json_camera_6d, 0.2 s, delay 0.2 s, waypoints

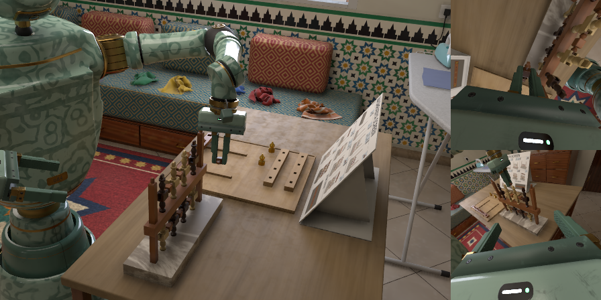R -330 59 906, 84 16 51, 40 44 -80, 110. L -14 21 1152, -7 94 33, -99 -11 11, 14. Base. Camera 752, 6 -89 -46
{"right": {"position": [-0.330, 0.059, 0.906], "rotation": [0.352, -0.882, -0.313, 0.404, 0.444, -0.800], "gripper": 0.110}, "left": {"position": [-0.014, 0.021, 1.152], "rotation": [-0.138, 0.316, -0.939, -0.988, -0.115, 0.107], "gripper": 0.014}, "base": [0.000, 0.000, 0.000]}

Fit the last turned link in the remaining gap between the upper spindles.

{"right": {"position": [-0.331, 0.059, 0.906], "rotation": [0.348, -0.882, -0.316, 0.409, 0.447, -0.796], "gripper": 0.110}, "left": {"position": [-0.054, 0.022, 1.140], "rotation": [-0.272, 0.289, -0.918, -0.958, -0.175, 0.228], "gripper": 0.000}, "base": [0.000, 0.000, 0.000]}
